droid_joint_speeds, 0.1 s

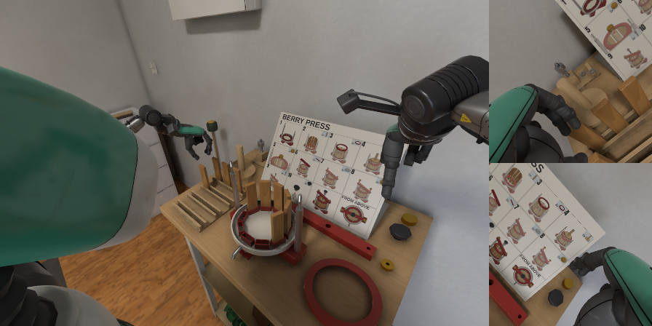R joints 133 65 -100 106 -97 76 -136, 559 -262 293, 0 0 -100, 100 -1 0, 96, tips 15 -12 123, 23 106 124, 6 106 125, -10 40 66, -21 39 60. L joints 77 59 -49 90 76 -65 1, 638 293 184, 10 -4 -99, -91 39 -11, 27, tips 15 -25 124, 24 -68 125, 6 -68 125, -10 -40 66, -22 -39 60. Torso joints 176. Base. Camera 119 -205 580, 71 44 -54, 47 -88 -10

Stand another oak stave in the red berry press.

[0.00, 0.00, 0.00, -0.01, 0.00, 0.00, 0.00, 0.00, 0.000, 0.000, 0.000, 0.000, 0.000, 0.000, 0.000, 0.000, 0.000, 0.000, 0.000, 0.000, 0.000, 0.000, 0.000, -0.10, 0.06, -0.04, 0.07, -0.26, 0.09, 0.38, 0.71, 0.000, 0.000, 0.000, 0.000, 0.000, 0.000, 0.000, 0.000, 0.000, 0.000, 0.000, 0.000, 0.000, 0.000, 0.000, 0.000, 0.000, 0.000, 0.00]
